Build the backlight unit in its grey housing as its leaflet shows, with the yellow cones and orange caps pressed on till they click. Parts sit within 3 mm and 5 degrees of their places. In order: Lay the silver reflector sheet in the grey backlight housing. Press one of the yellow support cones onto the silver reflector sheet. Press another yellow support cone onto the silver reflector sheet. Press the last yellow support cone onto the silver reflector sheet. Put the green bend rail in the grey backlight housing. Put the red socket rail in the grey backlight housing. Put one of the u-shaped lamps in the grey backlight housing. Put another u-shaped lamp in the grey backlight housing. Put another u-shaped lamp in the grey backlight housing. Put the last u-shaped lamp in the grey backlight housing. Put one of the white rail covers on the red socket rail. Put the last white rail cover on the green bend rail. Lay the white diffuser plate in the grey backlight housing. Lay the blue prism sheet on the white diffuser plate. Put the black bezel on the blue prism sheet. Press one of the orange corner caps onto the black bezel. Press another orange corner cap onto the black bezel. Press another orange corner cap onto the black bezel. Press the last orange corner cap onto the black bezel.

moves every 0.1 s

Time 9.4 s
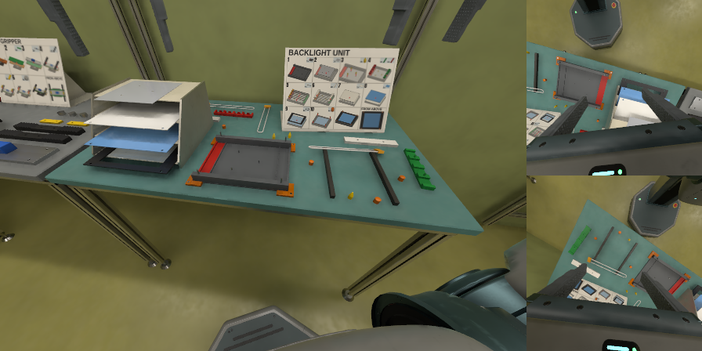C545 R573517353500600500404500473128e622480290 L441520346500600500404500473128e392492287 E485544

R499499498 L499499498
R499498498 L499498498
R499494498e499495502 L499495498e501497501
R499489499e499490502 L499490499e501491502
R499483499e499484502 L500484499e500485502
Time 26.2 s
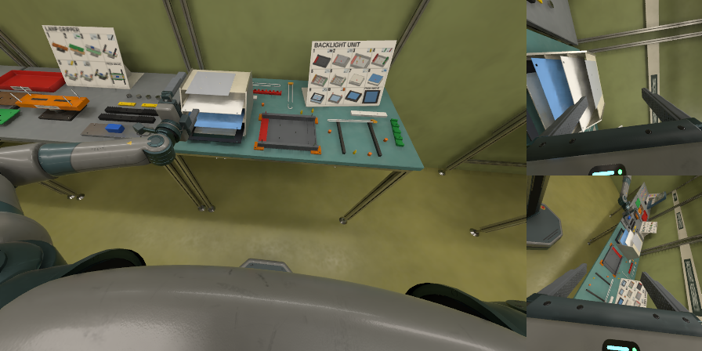C558 R645535322426555538486432572128e667536225 L434598399509500600500400500128e353578297 E506557

R497530529491509533500e507564523
R491530534490506533500e504563528
R486530538488504532500e499562534
R479529543487502532500e496561543
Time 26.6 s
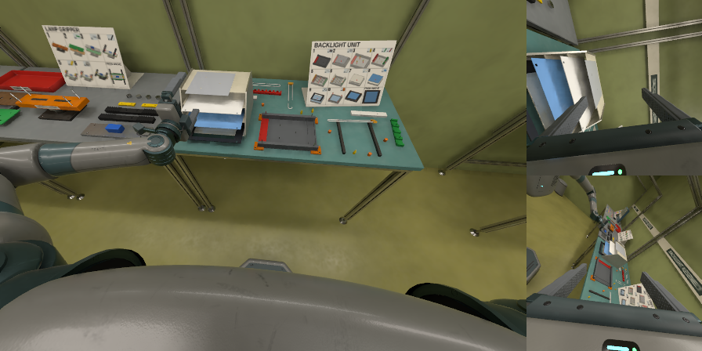C558 R644544331415533540514440579128e668556233 L434598399509500600500400500128e353578297 E506557

R472527548486500530500e492558549
R470534553486499526500e488553553
R470548558485498518500e484545556
R469561561485498511500e482535558
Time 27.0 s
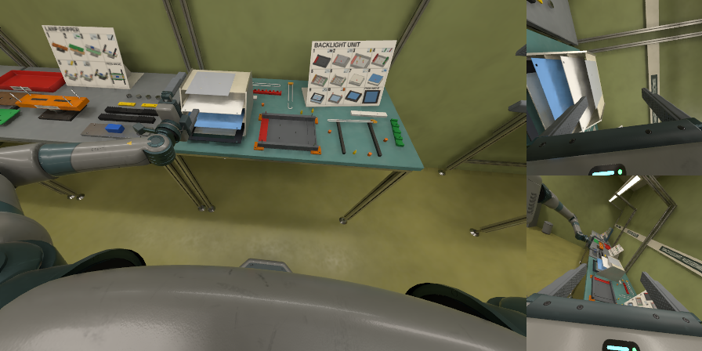C558 R635557349407508536531464588128e665574249 L434598399508500600500400500128e353578297 E506557

R464567562484498505500e480528559
R457567561484497501500e477521559
R450564558485497498500e476515560
R445560555486496496500e473510561
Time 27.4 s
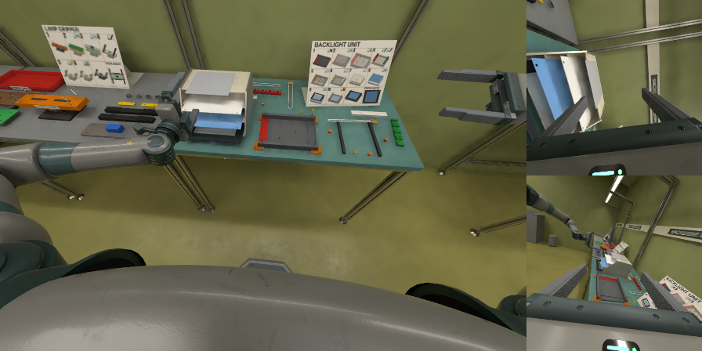C558 R622579369405510531529482594128e658582268 L434598398508500600500400500128e353578297 E506557

R443556551486495494500e470506560
R442552547487495491500e470499560
R442547543488494489500e467495558
R444541539489494487500e466489556
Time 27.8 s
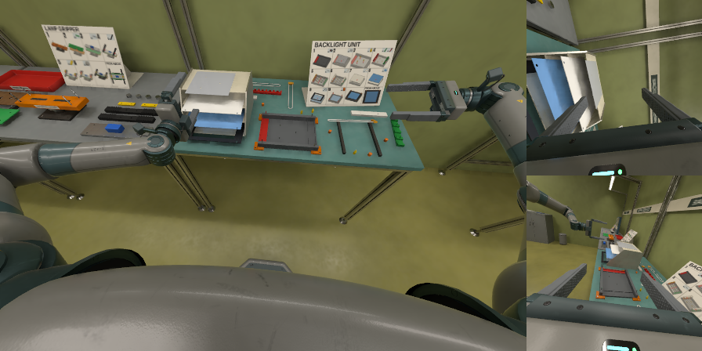C558 R604597385405521522521494597128e648583287 L434598398508500600500400500128e353578297 E506557

R447536535490494486500e465484553
R451532532491495484500e465481550
R456527528493496483500e467480546
R462523526494496482500e466476542 L500499498
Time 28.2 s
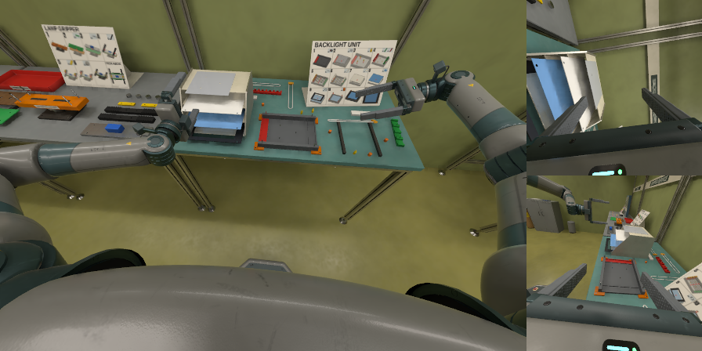C558 R587609397408538513514502599128e638578303 L434598398508500600500400500128e353578296 E506557

R467518523495496482500e466474539
R473515522496496482500e464474536
R478511520497497482500e466475532
R483508519498498483500e467477529
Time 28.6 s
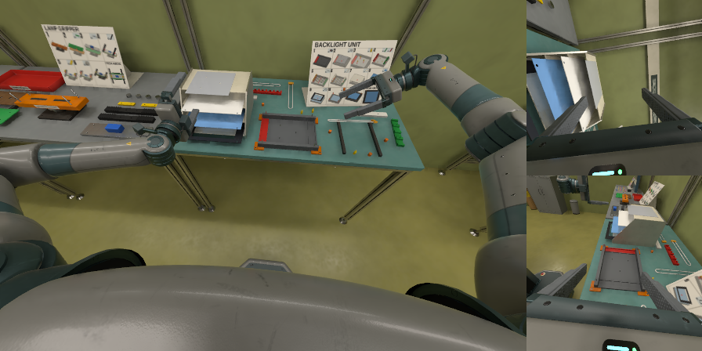C558 R577614404417556506510505599128e627570315 L434598398508500600500400500128e353578296 E506557

R487504517499498483500e469476525
R490501515500498484500e471477522
R493499514501499485500e474477521
R496497513501499487500e474479518
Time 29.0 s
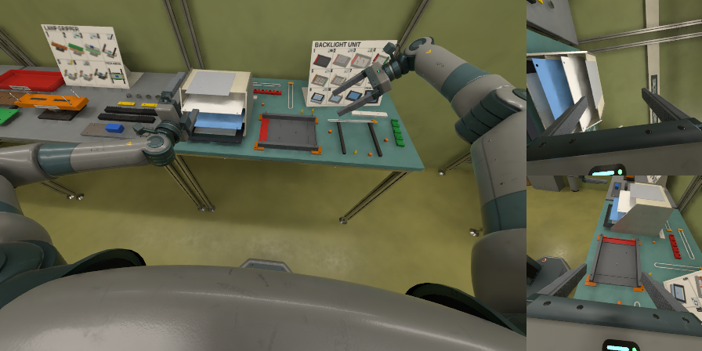C558 R573616410428570504509503600128e619562322 L434598398508500600500400500128e353578296 E506557

R498496511501500488500
R499495510501500489500
R500495508501500491500
R500495506501500493500
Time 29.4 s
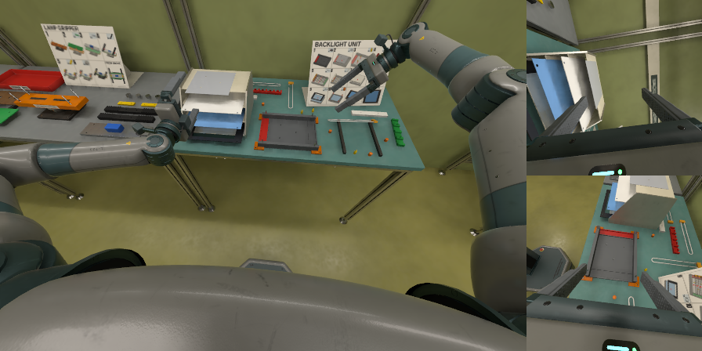C558 R573614414438578505509501600128e614556325 L434598398509500600500400500128e353578296 E506557

R500496504501500495500
R501497502501500496500
hold
hold
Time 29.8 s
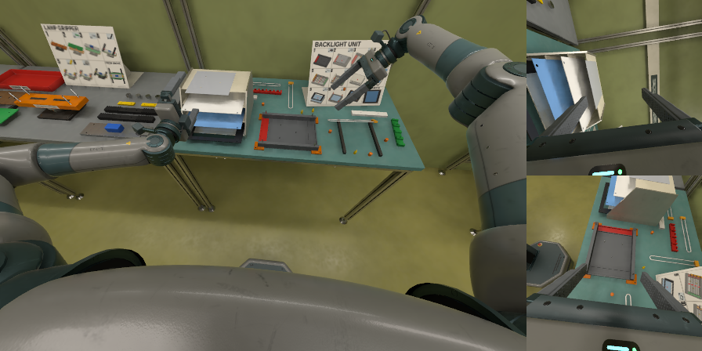C558 R573613416441581505509500600128e612554326 L434598398509500600500400500128e353578296 E506557

hold
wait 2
R500498497
R500497496
hold
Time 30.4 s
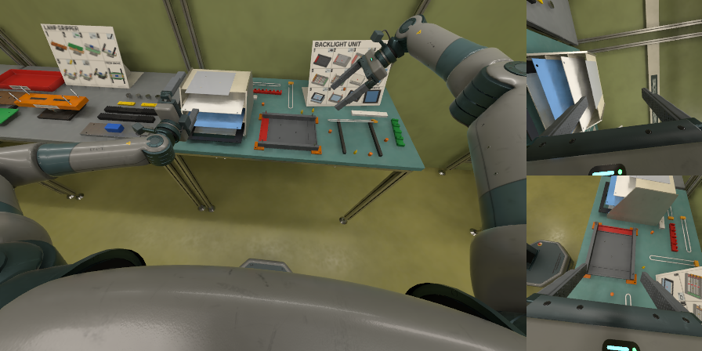C558 R573613416442581505509500600128e612554326 L434598398509500600500400500128e353578296 E506557

hold
R500499497
hold
hold
L501510509500500500473
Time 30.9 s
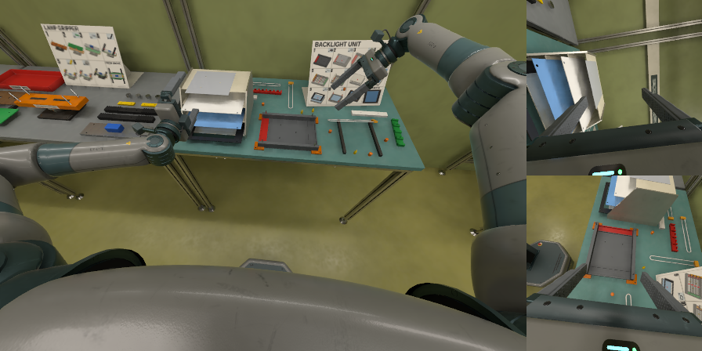C558 R573613415442581505509500600128e613554326 L434598398509500600500400500128e353578296 E506557

L502521520500500500460e512509513
L504535533500500500460e518516519
L505542541500500500460e523520523
L505546544500500500460e526524524
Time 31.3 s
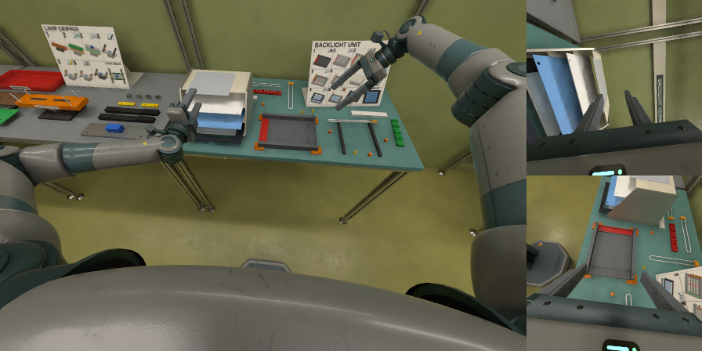C558 R573613415442581505509500600128e613554326 L435607407509500600500400500050e357583301 E506557

L504544545500500500472e528524524
L504533543
L504521539
L503509527
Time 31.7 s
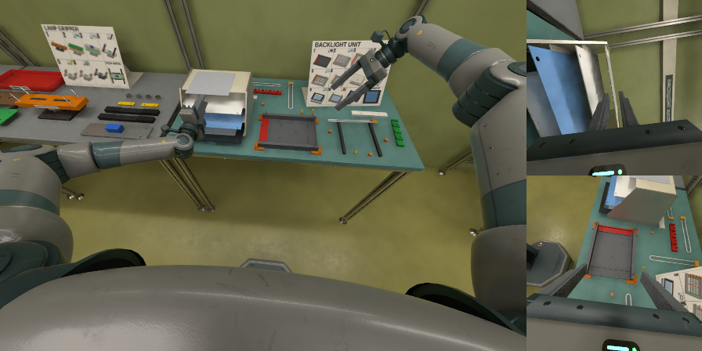C558 R573613415442581505509500600128e613554326 L436619421509499600500400499022e365589308 E506557

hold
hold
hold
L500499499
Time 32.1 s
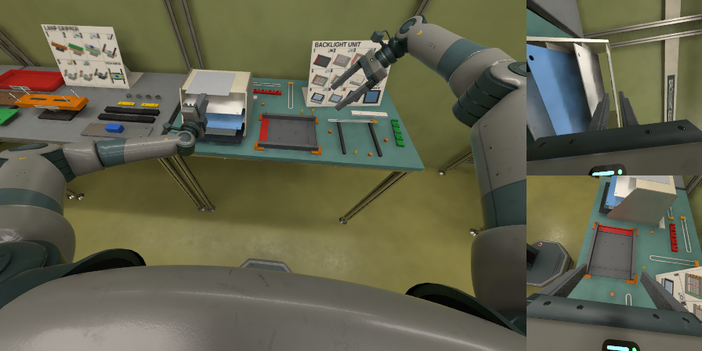C558 R573613415442581505509500600128e613554326 L437620425509500600500400500022e367590309 E506557

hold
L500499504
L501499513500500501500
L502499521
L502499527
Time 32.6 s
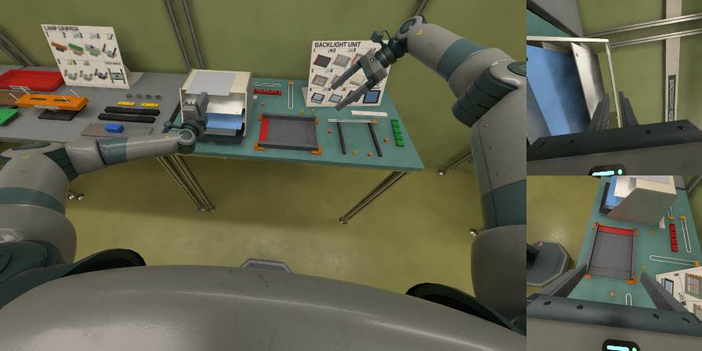C558 R573613415442581505509500600128e613554326 L437621428509500600500400500022e369590311 E506557

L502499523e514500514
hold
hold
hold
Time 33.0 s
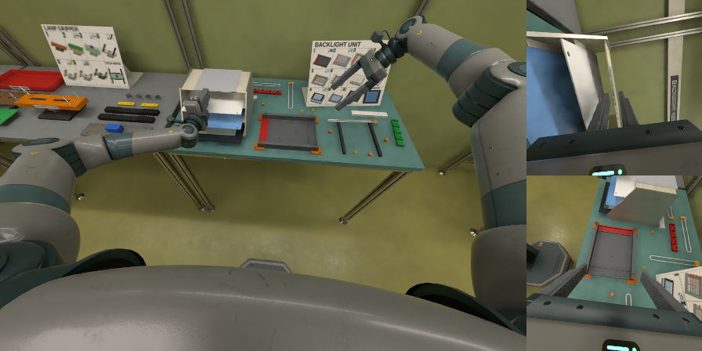C558 R573614415442581505509500600128e613554325 L437621435509500600501400500022e371590314 E506557

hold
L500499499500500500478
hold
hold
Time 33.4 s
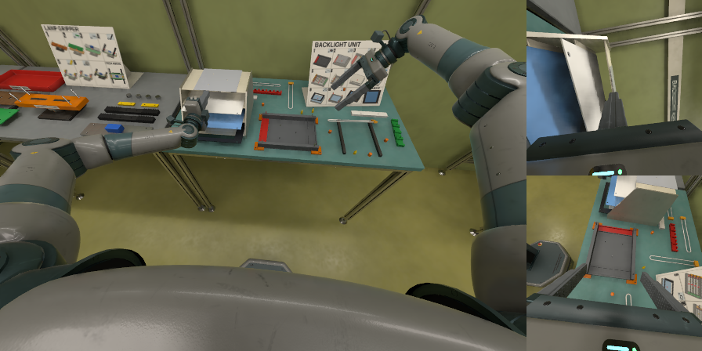C558 R573613415442581505509500600128e613554326 L437621435509500600501400500000e372590314 E506557

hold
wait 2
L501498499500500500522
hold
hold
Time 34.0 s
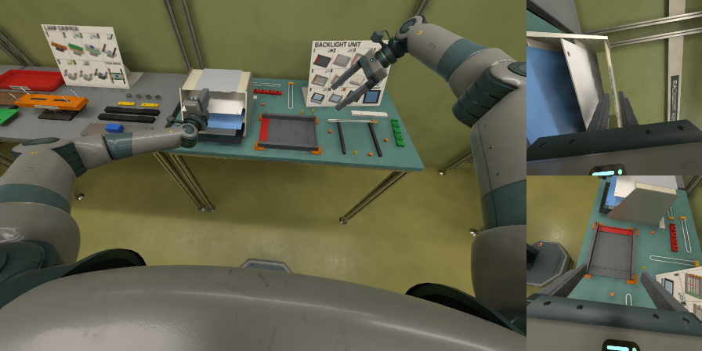C558 R573613415442581505509500600128e613554326 L437621435509500600500400500022e372590314 E506557

hold
L504499503499500500500
L510500509498500500500
L517501517497499500500
L522502522497499500500
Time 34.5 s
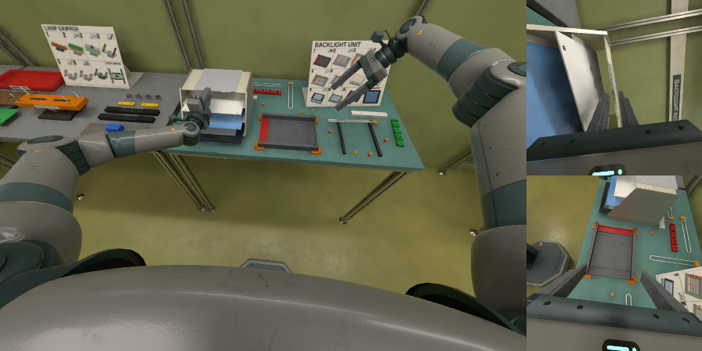C558 R573613415442581505509500600128e613554326 L439621437509501600500400501022e374590316 E506557

L522503522497499500500
L516504520497500500500
L509503514
L504501507499500500500
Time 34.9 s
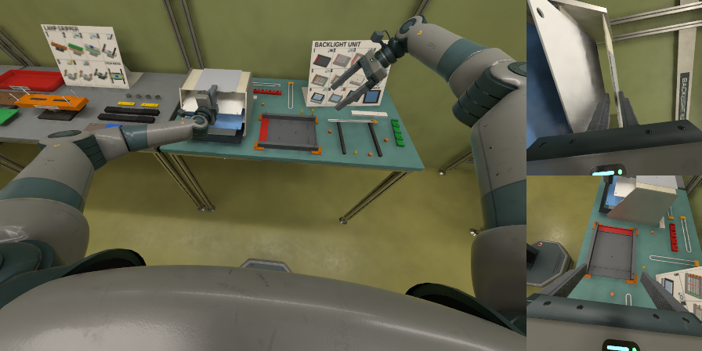C558 R573614415442581505509500600128e613554325 L445623445508505600500400505022e381591321 E506557

hold
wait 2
L500499499
L500500499
L500501499
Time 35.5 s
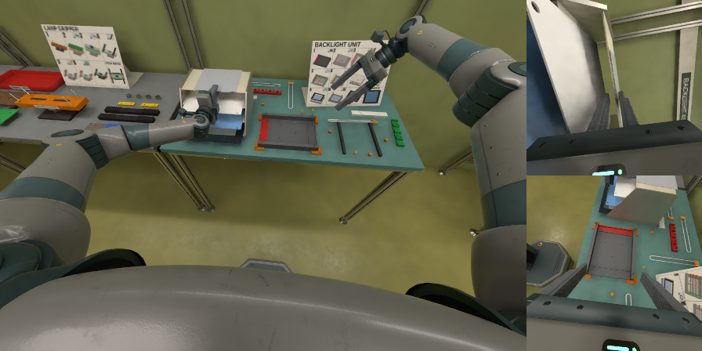C558 R573613415442581505509500600128e613554325 L445623445508505600500400505022e382591322 E506557

L500502499
L500501497
L499502494
L499502490
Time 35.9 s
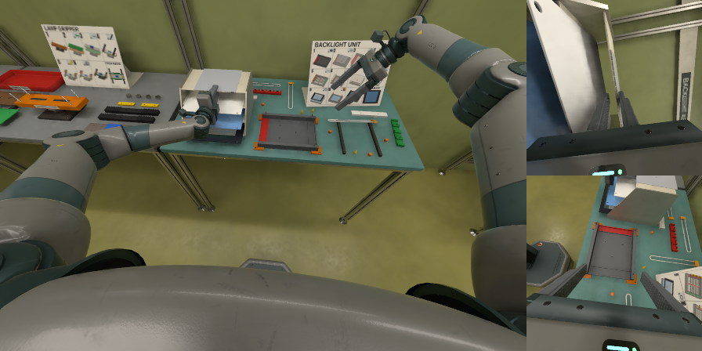C558 R573613415442581505509500600128e613554326 L445623445508505600500400505022e382592322 E506557

L499502488
L499501487
L499501487
L498501489
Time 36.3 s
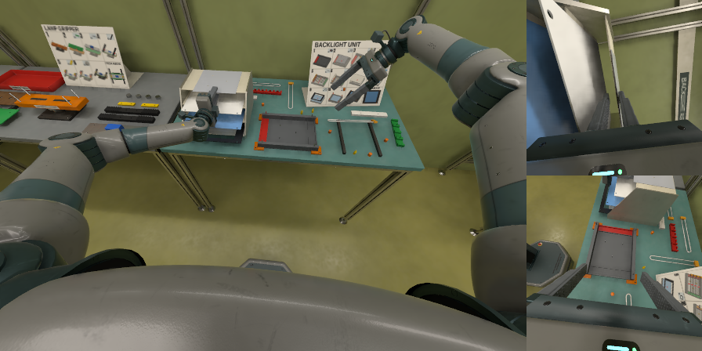C558 R573613415442581505509500600128e613554326 L445623442508505600500400505022e380592320 E506557

R500499498
hold
hold
hold
L500497496501500500500
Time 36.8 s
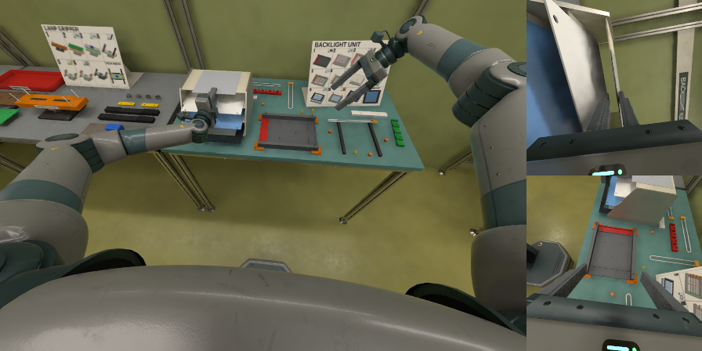C558 R573613415442581505509500600128e613554326 L445623440508505600500400505022e379592320 E506557

L499495493
L499493488503500500500
L498491486504500500500
hold
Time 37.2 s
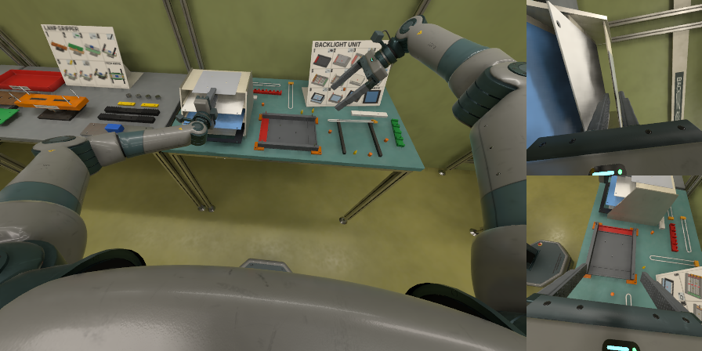C558 R573613415442581505509500600128e613554325 L445622438508502600500400502022e377593318 E506557

L499496493
L500498497
hold
hold
L500499499500500500478
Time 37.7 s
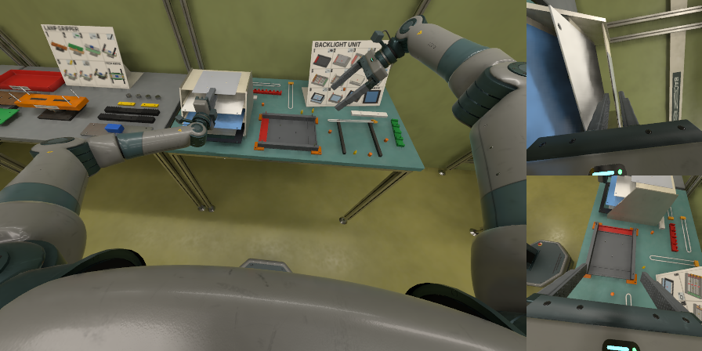C558 R573613415442581505509500600128e613554325 L444621436508501600500400501022e377593317 E506557

hold
hold
hold
hold
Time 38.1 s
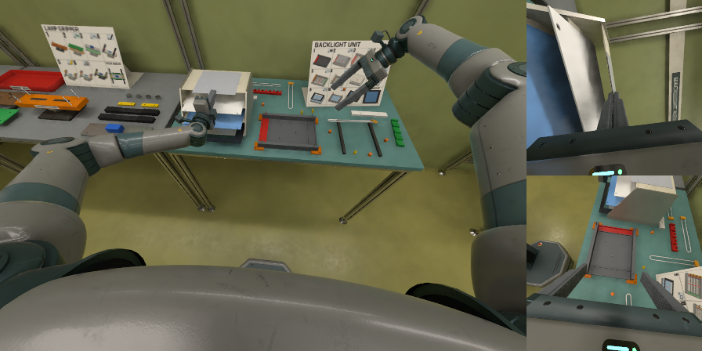C558 R573613415442581505509500600128e613554326 L444621436508500600500400500001e377593317 E506557

hold
L502489494500501500500
L507479488
L524477480e503494506
L544482473e516502512
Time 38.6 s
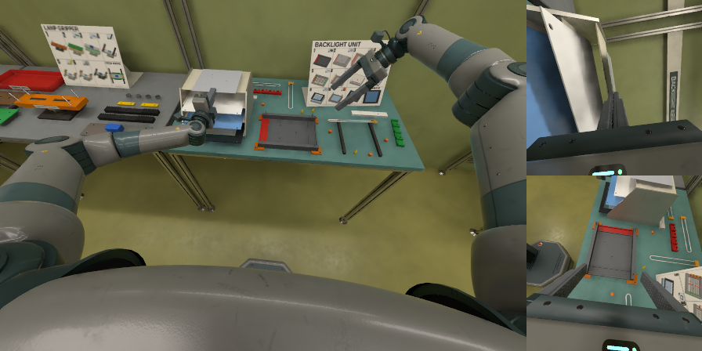C558 R573613415442581505509500600128e613554325 L447617433509501600500400501001e375591317 E506557

L559491469e529511518
L566496469e536517519
L567498469e541519520
L567498469e545520519
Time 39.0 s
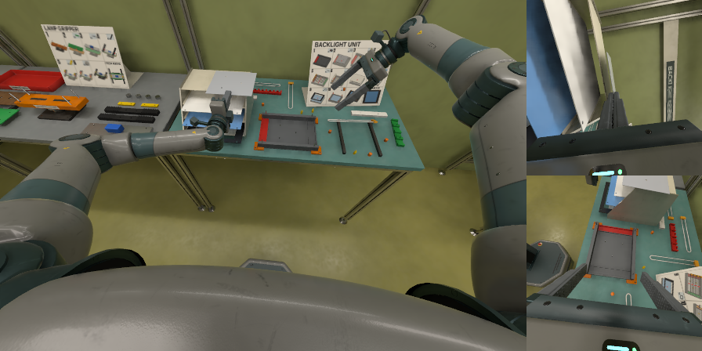C558 R573613415442581505509500600128e613554326 L463615425509501600500400501001e385595323 E506557

L566498468e548520518
L566498467e551521517
L566499468e554521516
L567500468e557520514
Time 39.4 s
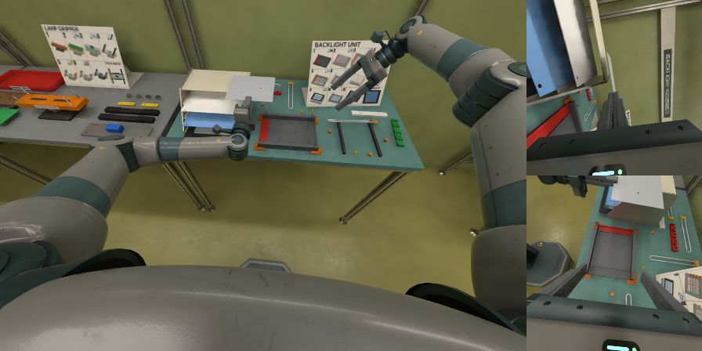C558 R573614415442581505509500600128e613554326 L485615415508501600500400501001e400602328 E506557

L567503469499500500500e560519512
L565508469497500500500e561519508
L562519470493500500500e559519505
L558531472490501501500
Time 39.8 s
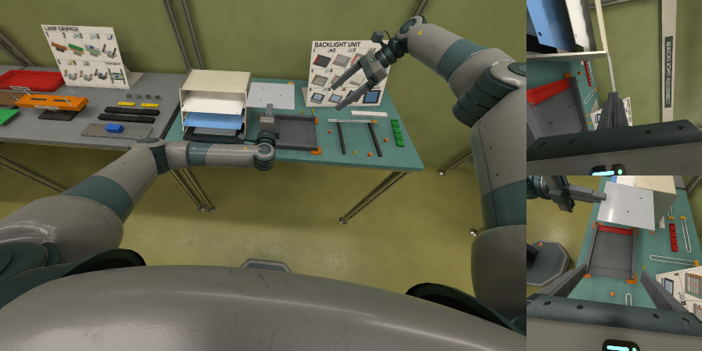C558 R573614415442581505509500600128e612554325 L509617405508504600500400504001e419608332 E506557

L553543475486501501500
L546550479484501501500
L535553483485501501500e537518491
L524552488489500501500e527516490
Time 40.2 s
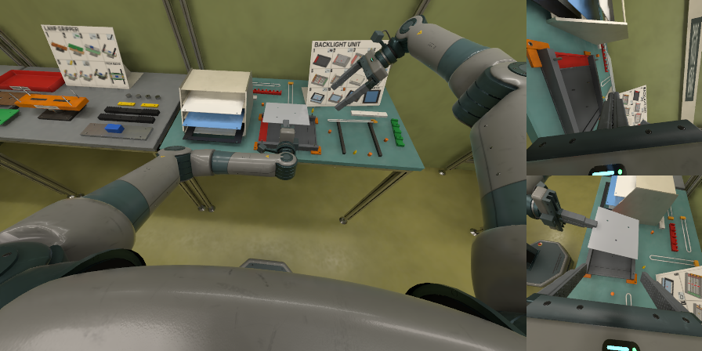C558 R573613415442581505509500600128e612554326 L526633398509520597502402520001e435615330 E506557

L513546492
L506539495497500500500
L502524497
L499513498499501500500
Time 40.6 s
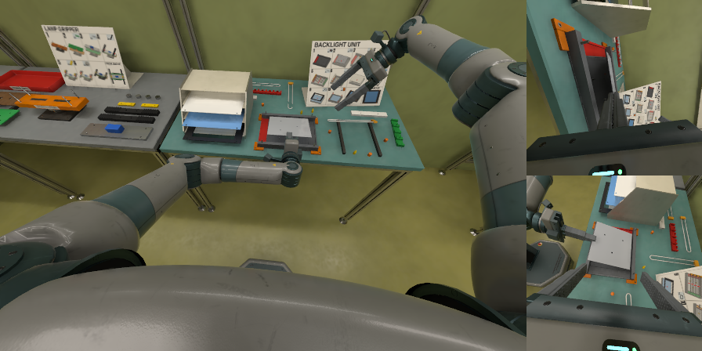C558 R573614415442581505509500600128e612554326 L529646396508526596502403526001e439620326 E506557

hold
hold
hold
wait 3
L498498500
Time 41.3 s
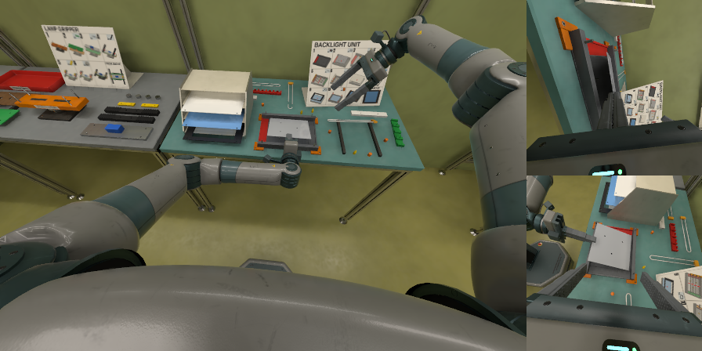C558 R573614415442581505509500600128e612554326 L529648396509527596503404527001e439620326 E506557

hold
hold
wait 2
L499500500501499500500
L499501502
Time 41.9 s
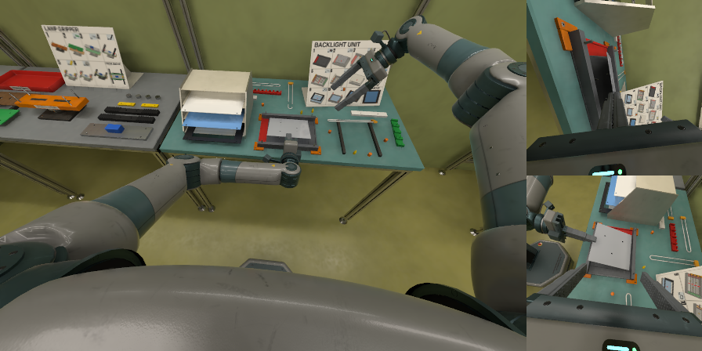C558 R573614415442581505509500600128e612554326 L529648396509527596503404526001e438620326 E506557

L499503502
L499504502501499500500
L499505501
L499505500
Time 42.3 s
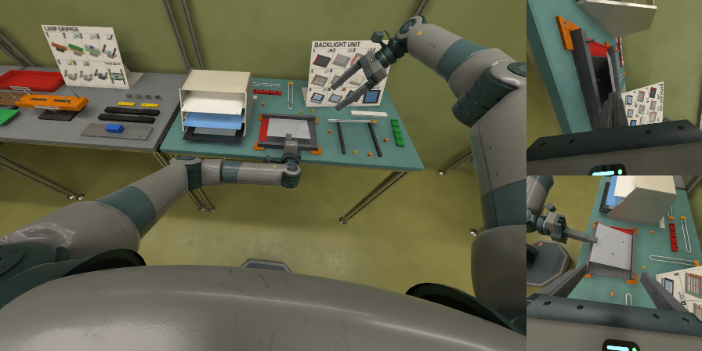C558 R573614415442581505509500600128e612554326 L529649397508526596502403526001e440621326 E506557

L499503500
hold
hold
L499499499
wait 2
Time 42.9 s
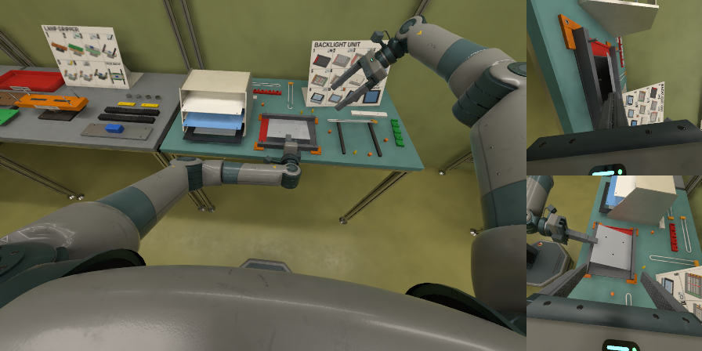C558 R573614415442581505509500600128e612554326 L529651397508526596502403526001e440621325 E506557

R497505491498504495487 L499499499496500500514
R494513483496509490470 L499499499491500500508
R492520474494514486500 L499499500486500501500
R490524469493517484483 L500498499482500501504e501485512
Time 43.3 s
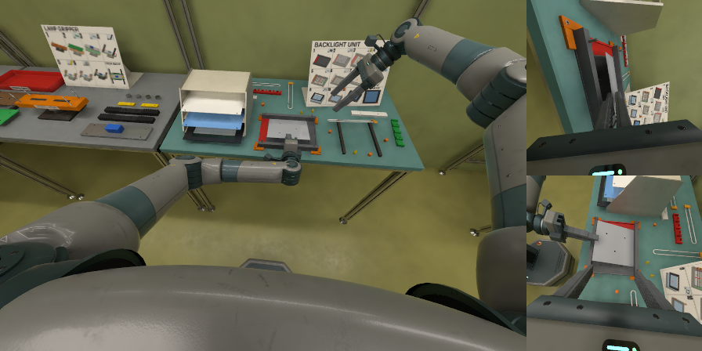C558 R572616412447585506514502599098e618552322 L529651397508531595502405531007e439620326 E506557

R490525467492519482500 L500498499480500502500
R490527466492519482483 L499497499479500502503
R490526466492520481500 L499499499481501502500
R491526465492519481483 L499497497484501501500
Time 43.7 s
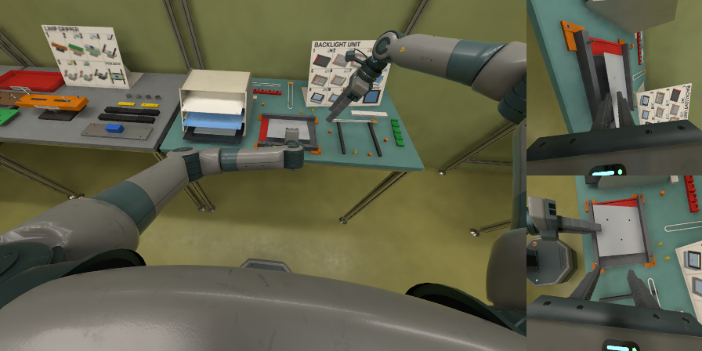C558 R569625402466594508535505593064e623545319 L529651398507551586504414551014e440615330 E506557

R491525465492519481500 L499493491489500500500
R491525465492519482487 L497486483494500500500
R492523467492518483500e476488514 L489476471496500500500
R492520471493516485500e474491515 L479469462496500500505
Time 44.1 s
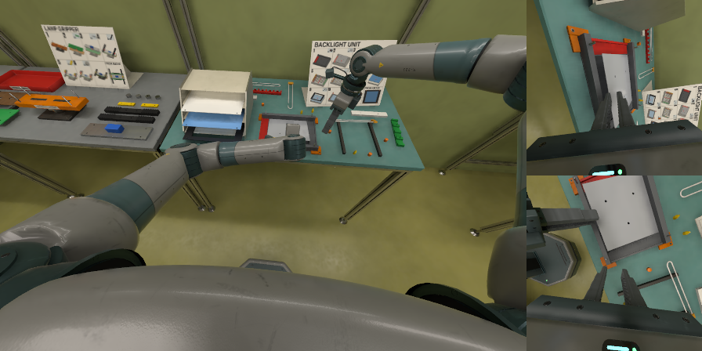C558 R566635390490599503558503581034e619540321 L528647393507562578505421562014e439613332 E506557

R495512480495511489500 L461470464493500501500
L444477472489500502507
L432482480486499502500e443485501
L428484482485499502504
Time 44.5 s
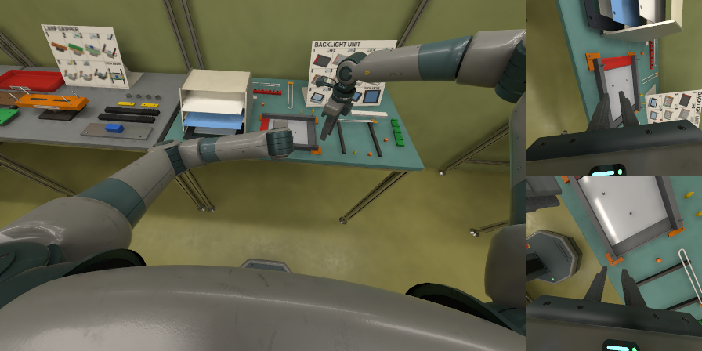C558 R565638385500600500566500576034e614538323 L517639384507568573506427568023e427610332 E506557

L428483481485499502500
L428482480485500502503
L428481480484500502500
L428480479484500502504
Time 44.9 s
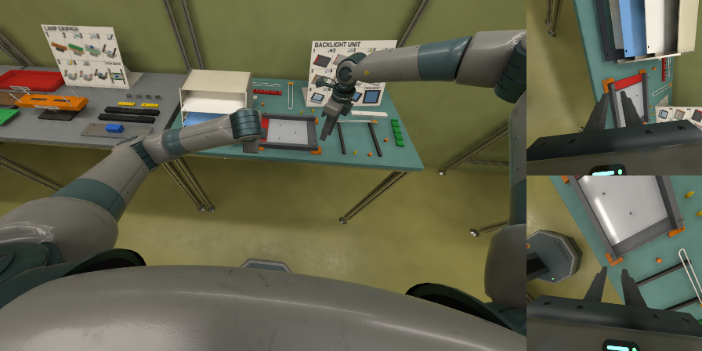C558 R566638385500600500566500575034e614538323 L491633377506581559507441580030e407604330 E506557

L429479479485500502500e438465488
L429478478485499502503e435458486
L430476478485499502500e438456483
L430475477485499502503e440456478
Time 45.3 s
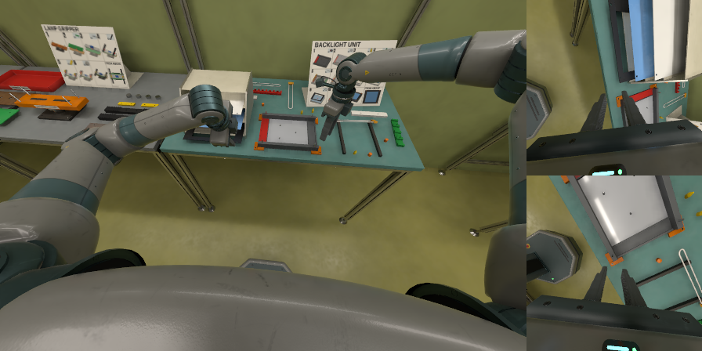C558 R566638385500600500566500575034e614538323 L471628371504588547508453588037e386592325 E506557

L431474476485500501500e444458473
L432473475485500501500
L433472475485500501500
L433471475485499502500
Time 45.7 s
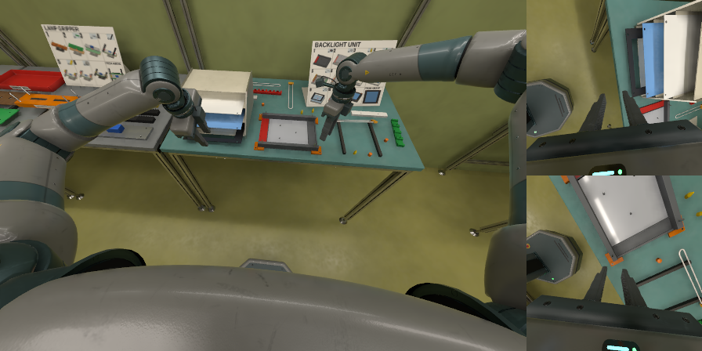C558 R566638385500600500566500575034e615538323 L447618362503595530509470595040e368579315 E506557

L433470476485499502500e459463465
L434469476485499502500e462462464
L435468475486500501500e465463462
L437467475486500501500
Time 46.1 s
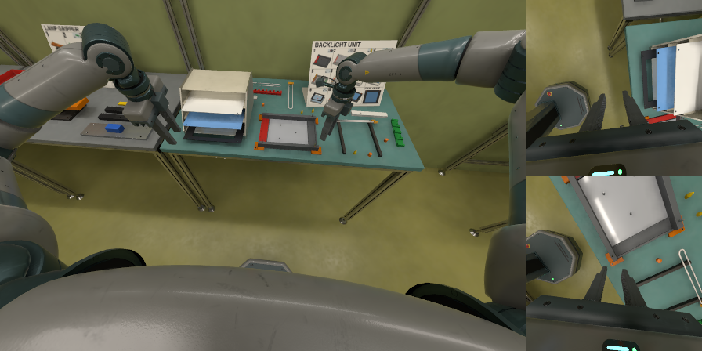C558 R566638385500600500566500575034e615538324 L425609355501599514509486599040e355567303 E506557

L442469477488500501500
L451473480489500502500e484482477
L468482486e491487486
L484490492496500501500e496492494
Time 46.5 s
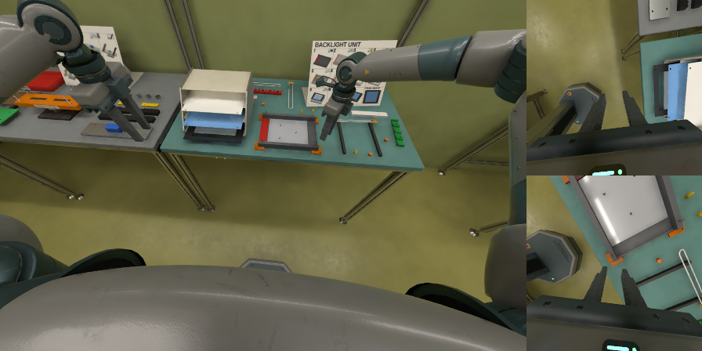C558 R566638386500600500566500575034e615538324 L408600348501600502509498600040e348560293 E506557

hold
hold
L501499499
hold
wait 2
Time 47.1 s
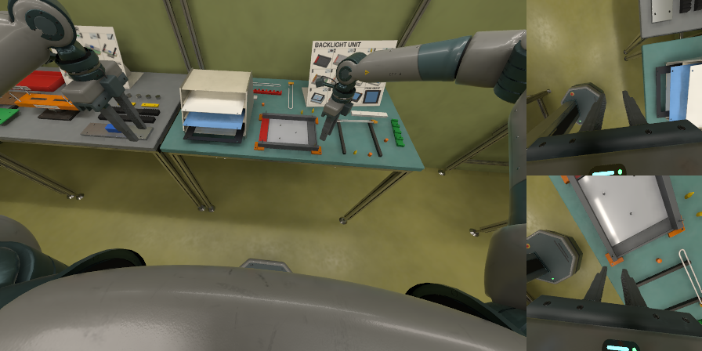C558 R566638386500600500566500575034e615538324 L407599348500600500509500600040e348559292 E506557

L503499498
hold
hold
L502499499
hold
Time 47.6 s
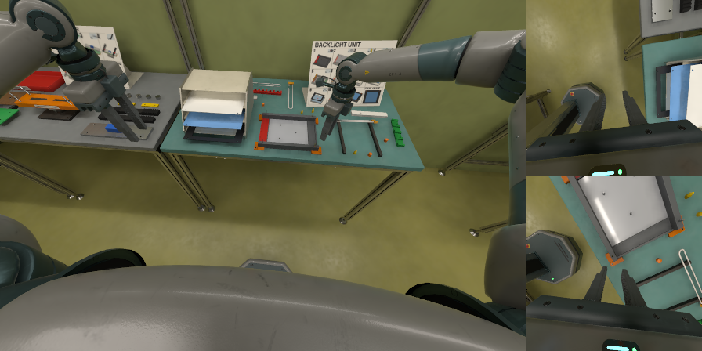C558 R566638386500600500566500575034e615538324 L407599348500600500509500600040e348559293 E506557

hold
B502500500
B507502500
B515504500
B524506500
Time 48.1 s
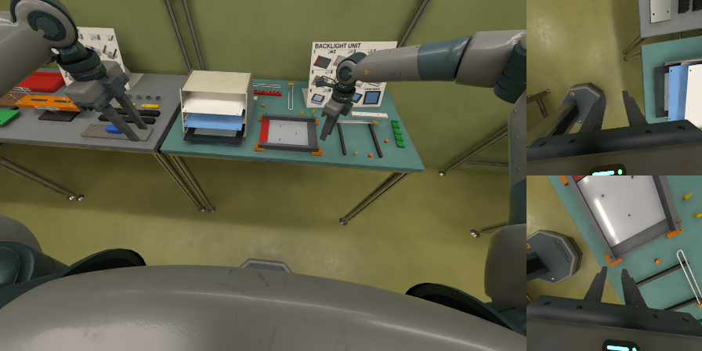C558 R566638386500600500566500575034e614538325 L407599348500600501509499600040e348559294 E506557

B533508500
B541511500
B547512500
B551513500
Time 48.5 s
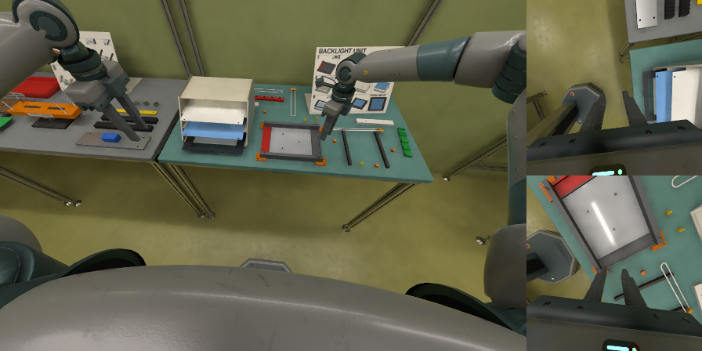C558 R566638386500600500566500575034e614538324 L407600348500600500509500600040e348560294 E506557

L500499498 B554514500
B555514500
B555514500
B554514500
